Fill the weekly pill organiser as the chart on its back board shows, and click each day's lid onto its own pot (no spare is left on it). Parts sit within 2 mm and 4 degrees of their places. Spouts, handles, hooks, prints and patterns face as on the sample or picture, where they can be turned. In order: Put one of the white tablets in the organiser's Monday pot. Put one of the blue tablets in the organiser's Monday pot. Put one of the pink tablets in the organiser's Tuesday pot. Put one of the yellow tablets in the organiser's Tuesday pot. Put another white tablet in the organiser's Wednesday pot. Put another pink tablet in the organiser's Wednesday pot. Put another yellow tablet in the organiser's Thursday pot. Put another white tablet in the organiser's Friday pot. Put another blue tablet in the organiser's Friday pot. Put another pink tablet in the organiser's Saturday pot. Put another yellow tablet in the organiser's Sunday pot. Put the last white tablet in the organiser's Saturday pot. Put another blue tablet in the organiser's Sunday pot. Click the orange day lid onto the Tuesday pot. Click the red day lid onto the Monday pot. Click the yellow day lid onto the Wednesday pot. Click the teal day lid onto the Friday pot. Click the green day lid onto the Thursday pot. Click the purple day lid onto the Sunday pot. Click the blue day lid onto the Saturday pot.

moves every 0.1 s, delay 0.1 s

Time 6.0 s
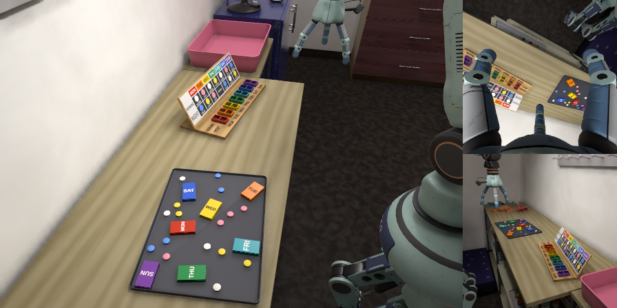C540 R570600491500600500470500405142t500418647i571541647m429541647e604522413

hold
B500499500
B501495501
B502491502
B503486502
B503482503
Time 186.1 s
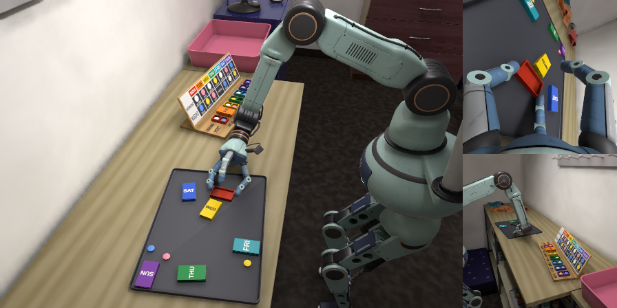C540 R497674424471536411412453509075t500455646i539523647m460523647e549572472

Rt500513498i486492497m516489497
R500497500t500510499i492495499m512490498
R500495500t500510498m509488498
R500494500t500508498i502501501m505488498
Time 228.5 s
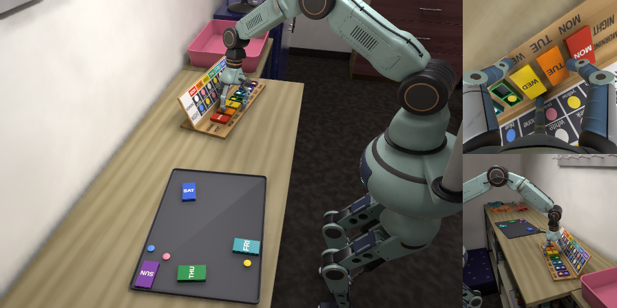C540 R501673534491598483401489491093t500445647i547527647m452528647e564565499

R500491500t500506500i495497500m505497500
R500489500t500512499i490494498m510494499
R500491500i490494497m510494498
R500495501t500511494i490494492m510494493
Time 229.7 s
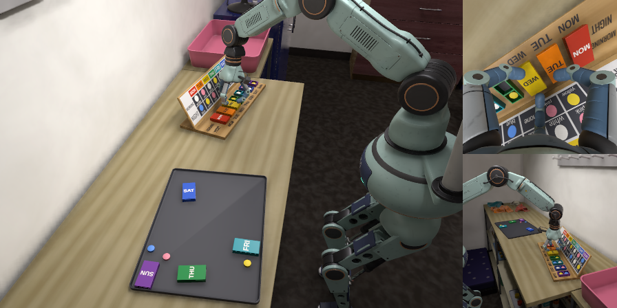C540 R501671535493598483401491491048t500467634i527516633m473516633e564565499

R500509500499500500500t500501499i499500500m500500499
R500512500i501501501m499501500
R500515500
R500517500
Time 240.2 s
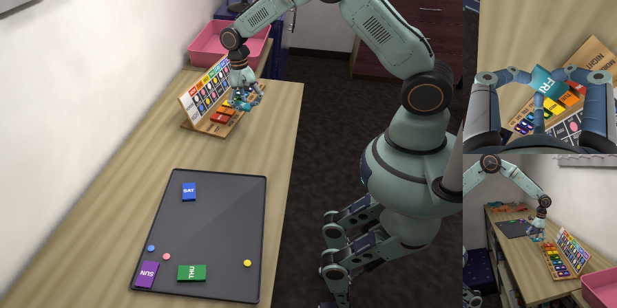C540 R516661514518598491408520532037t500477631i525513633m475512633e567549483

R500504552500502501500
R500505552500502501500
R500507552501502500500
R500508551501502500500
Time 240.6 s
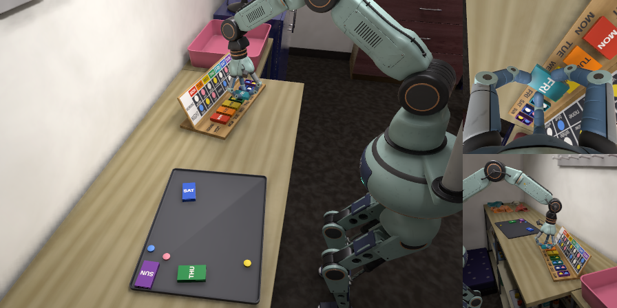C540 R516663537517598490409520535037t500477631i525513633m475512633e566559495

R500510545
R501511539500501500500
R501512530
R500512520501501501500
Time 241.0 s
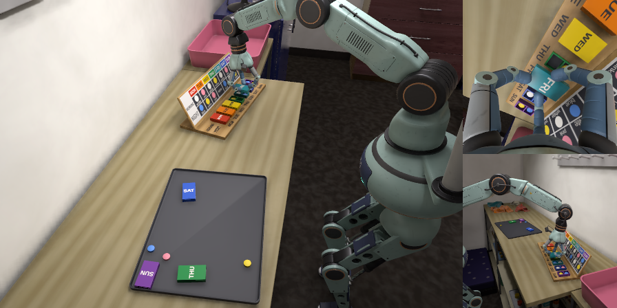C540 R517667556518598489409521537037t500477631i525513633m475512633e565574507

R499510511
R499508505
hold
hold
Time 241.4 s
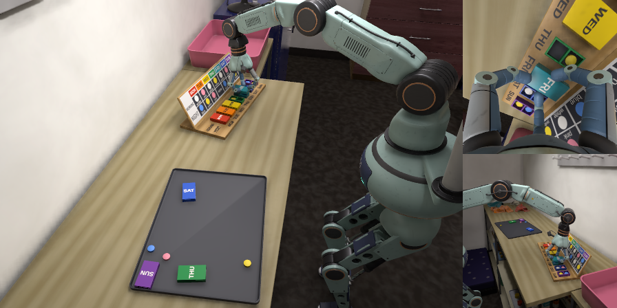C540 R517672561517598489410520538037t500477631i525513633m475512633e565581511

hold
hold
R501503500500500499500
R501506500
R500507500
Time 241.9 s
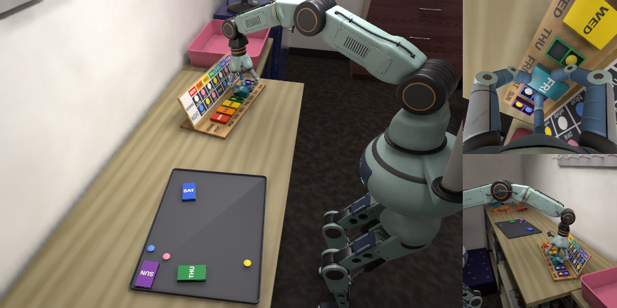C540 R517672561517598490410520538037t500477631i525513633m475512633e565581511

R500506500
R500506500
R500505500
R500503500t500498501i497500499m503501499
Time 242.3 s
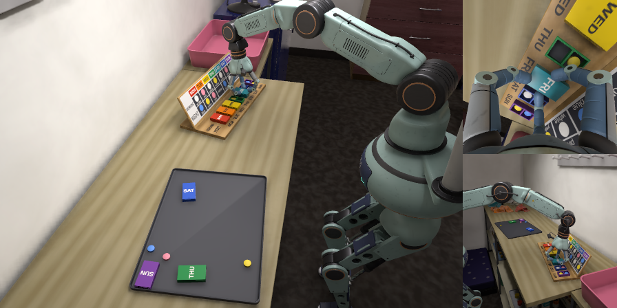C540 R517675561518598490410520538037t500477631i525513633m475512633e564583511

Rt500494501i500502500m500502500
Rt500492501i502503500m498504500
Ri502503500m497504500
Ri502503500
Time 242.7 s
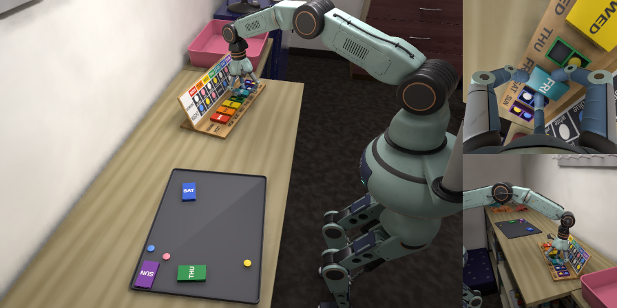C540 R517676561518598490410520538041t500472632i526514632m474514633e564583511

R500499500m499501500
R500495500t500499500
R500492500i500499500
R500493500i500499500
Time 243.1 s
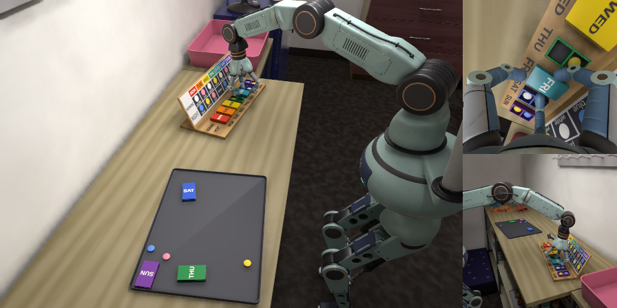C540 R517675561518598490410520538048t500469632i528516632m472516633e565583511

R500496500
hold
hold
hold
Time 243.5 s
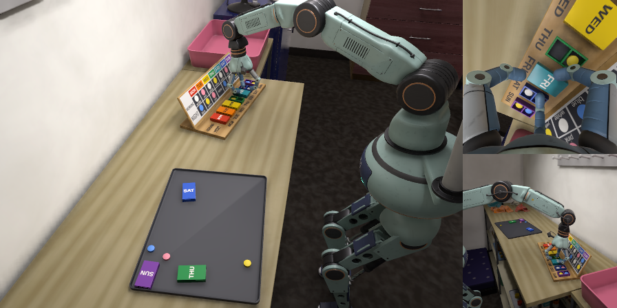C540 R517673561518598490410520538048t500468632i528516632m472516633e565582511

R499500500501500502500t500511500i490494500m510494500
R498499501503500505500
R497499501503500506500i489494500m511494500
R498499501503500506500t500500499i499500499m501499499
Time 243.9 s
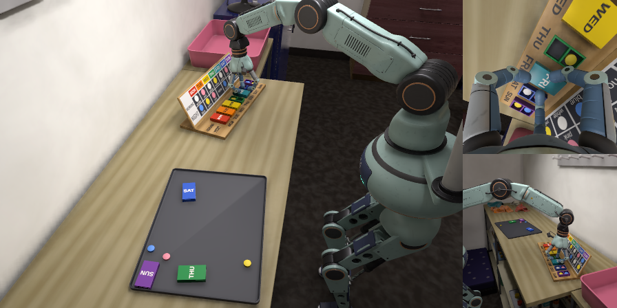C540 R516673561513599492409515538029t500478633i520511633m480512633e565579510

R497500502504500506500t500503498i496498497m504498497
R497500501504500506500t500502500i496498500m504497500
R497500500504500506500t500503501i497498501m503498501
R498500501503500505500t500503501i497499501m503498501
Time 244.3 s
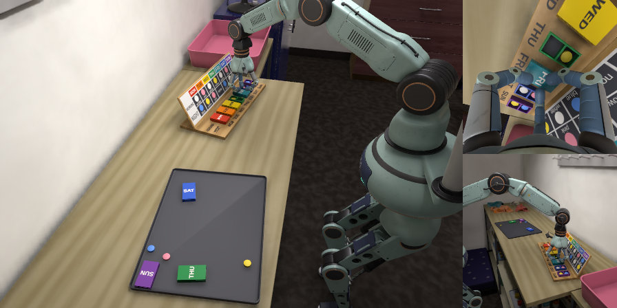C540 R515673562504600498408505539021t500480632i516509632m485509632e567572508

R499503501502500503500t500504500i498499500
R500508500t500499500i499500500m501500500
R499512500t500502498i495497497m505497497
R500516500t500502500i499499500m501500500
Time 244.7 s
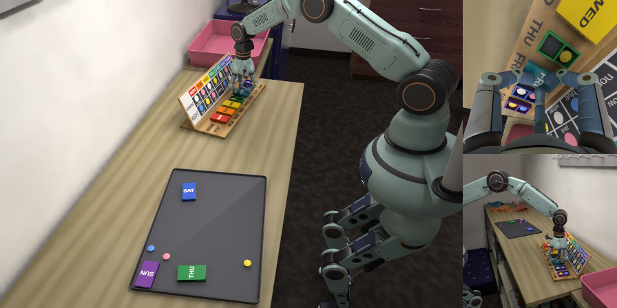C540 R514675562500600500408500539017t500482632i514508632m487508632e568570508

R500519500t500503500i497498499m503498499
R500524500t500504499i495497498m505497498
R500527500t500506499i492495496m508495496
R500529499i494497498
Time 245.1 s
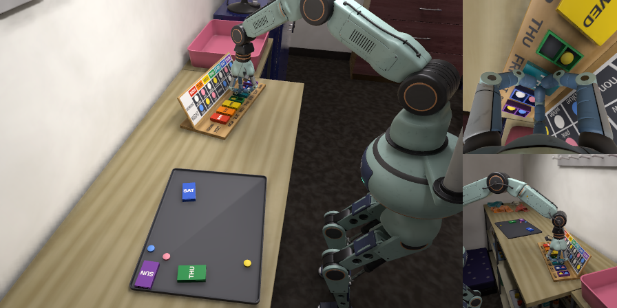C540 R514677562499600501408499539006t500487626i509505627m491505627e567572508

R501527499i496499501m504498501
R501527499t500501504
hold
hold
R500507499
